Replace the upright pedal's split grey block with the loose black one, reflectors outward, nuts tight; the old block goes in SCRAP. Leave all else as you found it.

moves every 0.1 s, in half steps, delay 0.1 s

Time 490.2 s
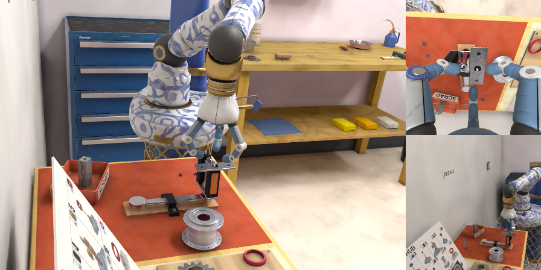C523 R515606468500600501473501404049t500467634i528516633m472516633e530529547

R500500500499614498500
R500500500499612498500
R500500500500612500500
R498500501500614500500
R500500500499614498500
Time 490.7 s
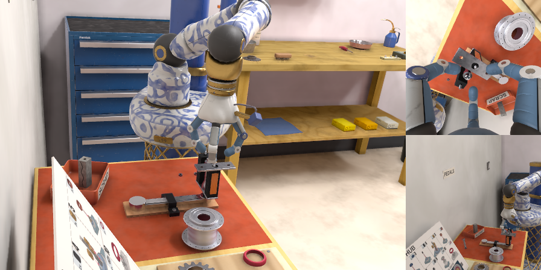C523 R515606468500600500404500472049t500467634i528516633m472516633e536535547

R501500502499612498500
R501500502500612500500
R500500500500614500500
R499500498499614498500
R497500499499606498500
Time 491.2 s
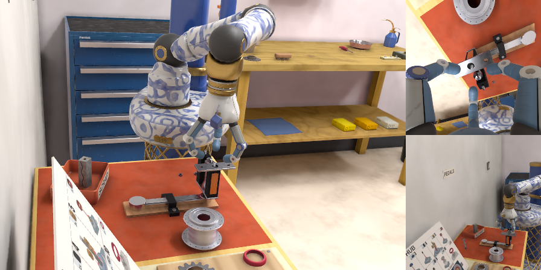C523 R515606468500600500427500568049t500467634i528516633m472516633e540542546

R498500501500568500500
hold
hold
hold
R502512499500502500500
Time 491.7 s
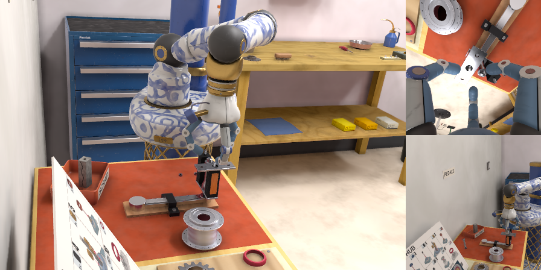C523 R514606468500600500469500595049t500467634i528516633m472516633e541545546

R504524500
R503526501500502500500
R500522500
R500518500
R500516500
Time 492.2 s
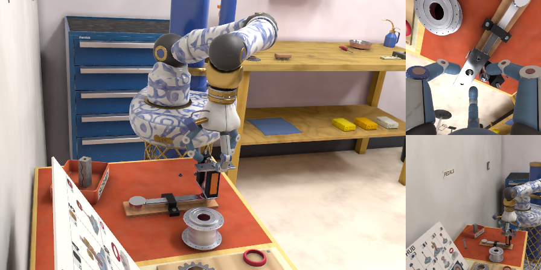C523 R515611468500600500470500596049t500467634i528516633m472516633e542547545

R500510500
hold
hold
Rt500503498i497499499m503499499
Rt500505498i495498499m504498499
Rt500505499
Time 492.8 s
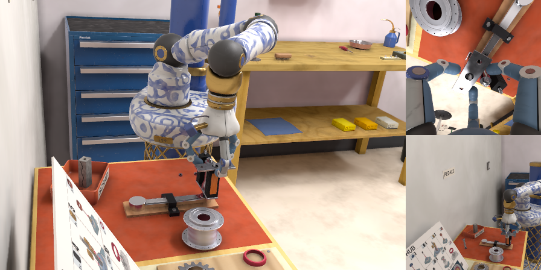C523 R515613468500600500470500596049t500468634i528516633m472516633e542548545

Rt500503500i496497500m504497500
Rt500497501i500499500m504497500
Ri501500500m504497500
Rt500504499i498499499m501499499
Rt500507498i496498498m502499498
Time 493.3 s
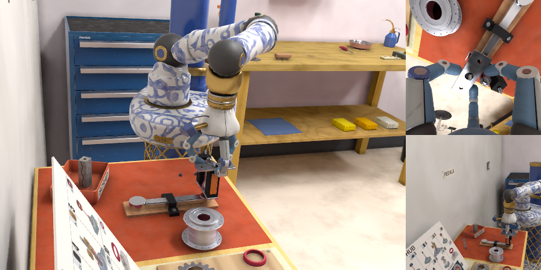C523 R515613468500600500470500596042t500469633i524514633m476514633e542548545

hold
Rm502498498
Ri498497499
hold
hold
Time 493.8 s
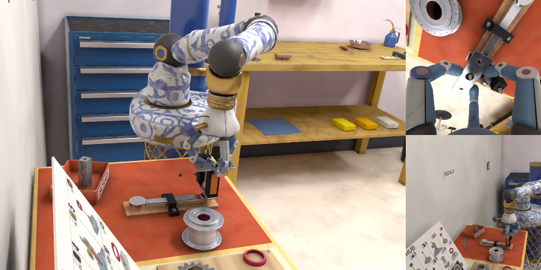C523 R515613468500600500470500596039t500472633i523515632m478514632e542548545

R500490500
R500480500
R498472501
R498474501
R497478502500494500500
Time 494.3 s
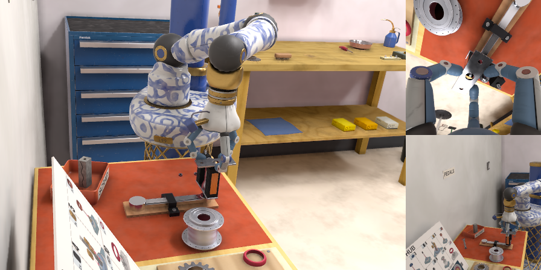C523 R515610468500600500470500595038t500472633i523515632m478514632e541546545

R494486506500486500500
R490492514500474500500
R484496520502466499500
R482502521502460499500
R485504517500456500500
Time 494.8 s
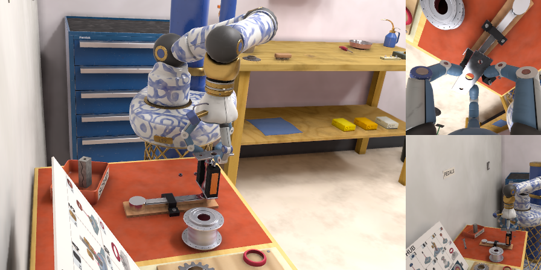C523 R513607471500600500455500589038t500472633i523515632m478514631e541543547

R490504511500430500500
R496500505501404502500
R498500501501390502500
R500498500500388500500
R500498500500388500500i497498499m501498500
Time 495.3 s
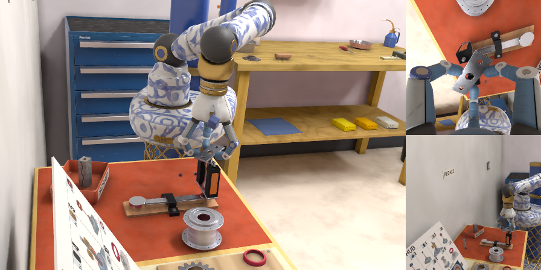C523 R511608473500600500408500539038t500472633i523515632m478514631e539537549

R499498498500394500500
R499498498500432500500
R500498500500474500500
hold
hold
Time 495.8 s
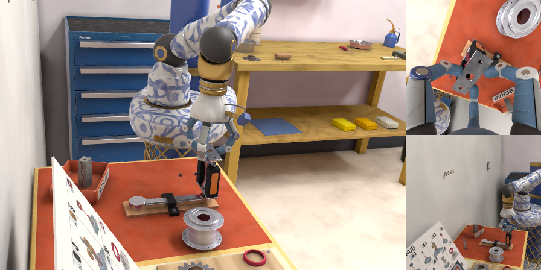C523 R511607473500600500405500469038t500472633i522515632m478514632e536532549

R500506500500500496500
R501512502498498494500
R499512503500498496500
R498508501
R499504498
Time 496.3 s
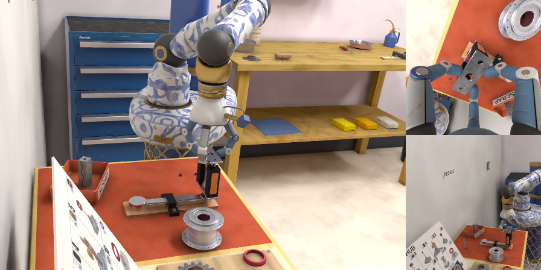C523 R511609473503600500405503467038t500472633i522515632m478514632e535532549

hold
R503500501
R502500503
hold
R498498501
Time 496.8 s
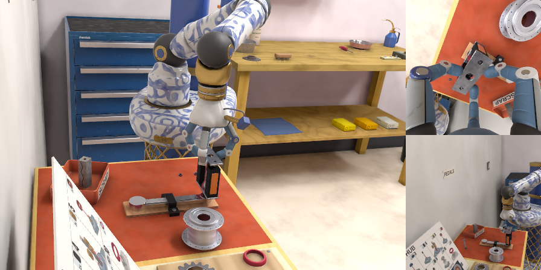C523 R511610473503600500406503467038t500472633i522515632m478514632e535532549

R497500499
hold
R499506498
R500510500
R500512500
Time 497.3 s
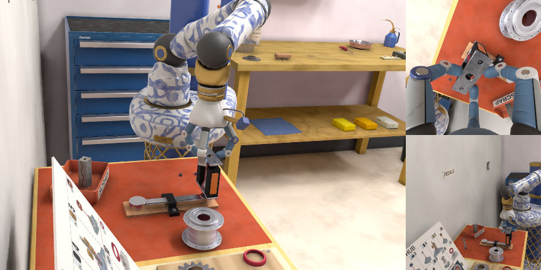C523 R511611473503600500405503467038t500472633i522515632m478514632e535532549

R501510502t500503499i499498499
R500506500t500501500i500499500m500499500
Rt500499500i501500500m499500500
R500500500t500499500i501501500m499501500
Rt500498500i502501500m498501500
Rt500498500i502501500m497502500
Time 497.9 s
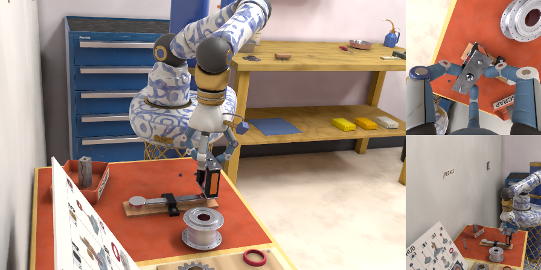C523 R511613473503600500405503467041t500470634i523516632m477515632e536533548

Rt500496501i504502501m496502501
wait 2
Rt500500499i502500501m498500501
Rt500501500i502499501
hold
Ri501499500
R500496500
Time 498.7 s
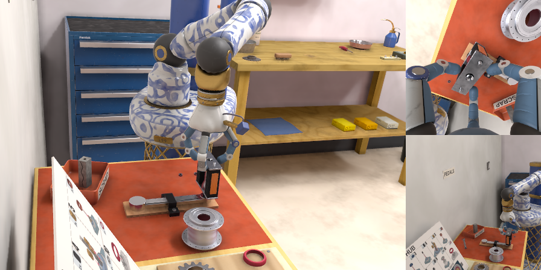C523 R511613473503600500405503467050t500467634i528517634m472517634e536533548

R500484500499500503500
R499470503500498504500t500502498i498498499m502498499
R498460515500490504500t500508498i493496499m507496499
R494460532499480503500t500511499i490494499m510494499
R493476564500472500500i490494499m509494499
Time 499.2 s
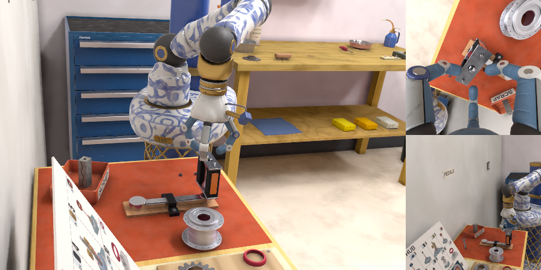C523 R511607475500600500407500463041t500472633i525514633m475515633e536531551

R489496590500466500500t500507500i495497500m505497500
R487512598501462502500t500505500i495497500m505497500
R486522594501460502500
R488538579503460501500
R490552566503460501500t500500498i497498498m503498498
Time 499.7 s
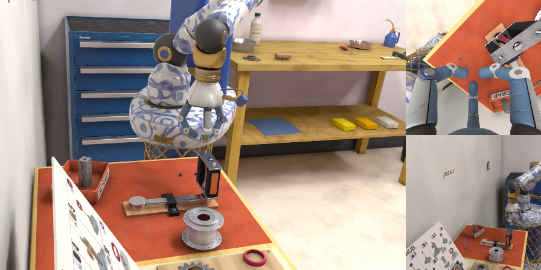C523 R508608498501600499424500435021t500482633i516509633m484509633e536519568

R492568548501460502500t500501500i499500500m501500500
R497582535501462502500
R498590523501464502500
R499588513500466500500i501500500
R498568508500474500500
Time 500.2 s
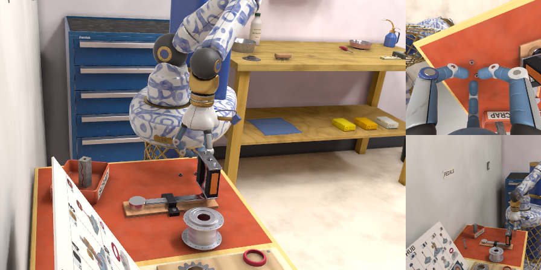C523 R506628508500600500451500413018t500483633i515509633m485509633e535518569

R499546506500476500500
R500524504500448500500
R499508503500414500500
R498498501500396500500
R500498500500392500500
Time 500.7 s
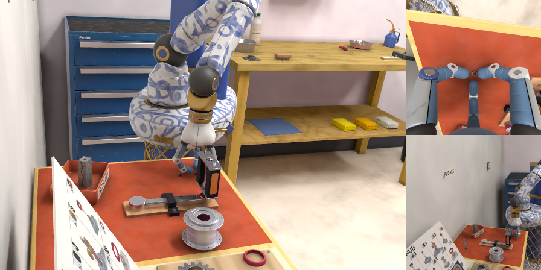C523 R506637509500600500500500400019t500483633i515509632m485509633e533519562

R501498497500390500500
R499498498500390500500e474484493
R499498498500392500500e488492496
R500500500500392500500e497498499
R500500500498390501500e501500502
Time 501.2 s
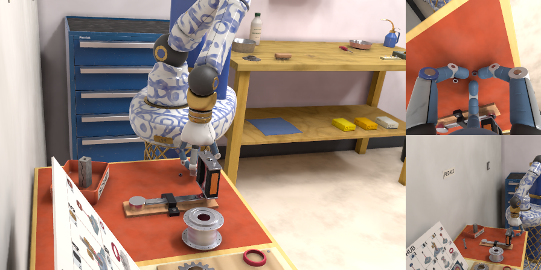C523 R506637509500600500584500446019t500483633i515509632m485509633e526514560

R500500500498398501500e498500501
R500500500500436500500
R500500500501474502500
hold
hold
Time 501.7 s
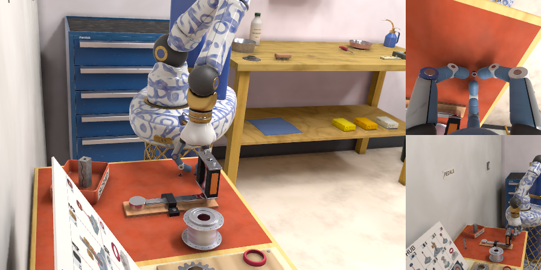C523 R506637509500600500600500502019t500483633i515509632m485509633e525514560

R502506499500492500500e511508498
R503512498500484500500e518516495
R503514498500488500500e515514493
R502514499e507510493
R500508500e502504496
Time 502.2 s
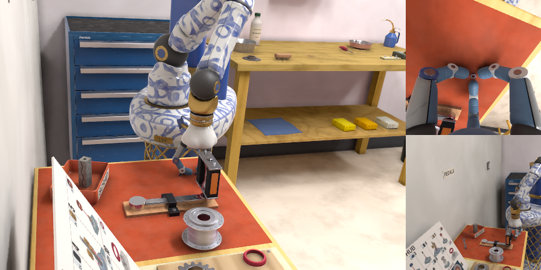C523 R507639509499600500600501510019t500483633i515509632m485509633e528516560

Rm499500500e501502497
Rt500504500i496498500m504497500
hold
hold
Rt500504501i496498501m504498501
Rm503498501
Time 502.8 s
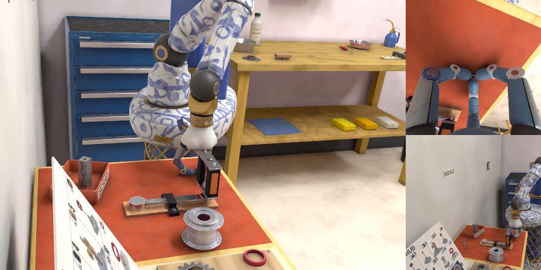C523 R507640509499600500600500510010t500487632i512507632m489506632e528516559

Rt500504501i497498501m503498501
Rt500499500i499500500m500499500
Rt500501499i497498498m503498498
Rt500502498i496498497m504498497
hold
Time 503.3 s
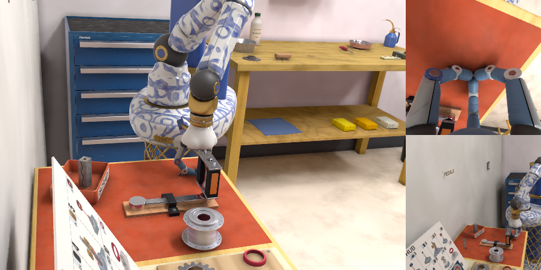C523 R507640509500600500600500510006t500489632i510505632m491505632e528516559

hold
hold
R500496500
R500488500
R500482500500498500500
R500474500500492500500t500503498i496498497m504498497
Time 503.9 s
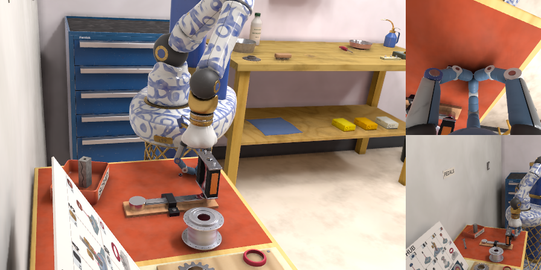C523 R507638509499600500600501510004t500490632i509505632m492505632e528516560

R501460497500482500500i495497497m505497497
R500444496500472500500t500504497i494497496m506497496
R500434493500466500500i494496496m506496496
R499430491500464500500
R501432487500462500500
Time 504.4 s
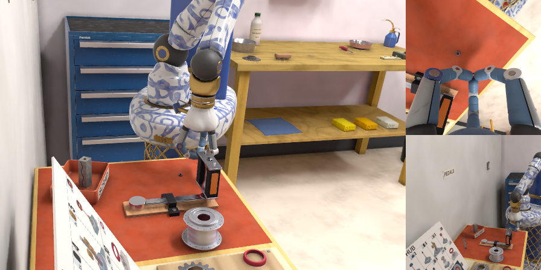C523 R507625507500600500595500531004t500490632i509505632m492505632e523509566

R501438483500460500500
R502446477501460502500
R502452470501460502500
R505460463500462500500
R505468456500462500500
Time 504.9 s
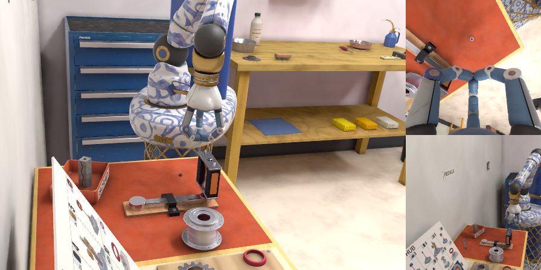C523 R508610501500600500578500563004t500490632i509505632m492505632e517504570

R507476448500462500500
R507482441500462500500
R508490438500462500500
R507496441498466501500
R505506456497476499500
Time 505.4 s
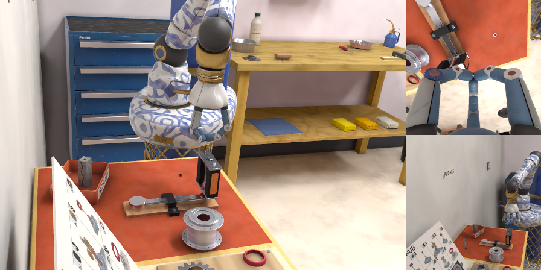C523 R510605487500600501551500586004t500490632i509505632m492505632e516507562

R503514475499486498500
R501512490
hold
hold
hold
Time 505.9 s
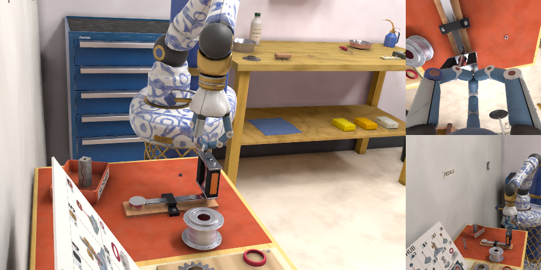C523 R510607482500600500543500590004t500490632i509505632m492505632e517511556

R501502497
R501506497
R499510498
R500512500
R500512500
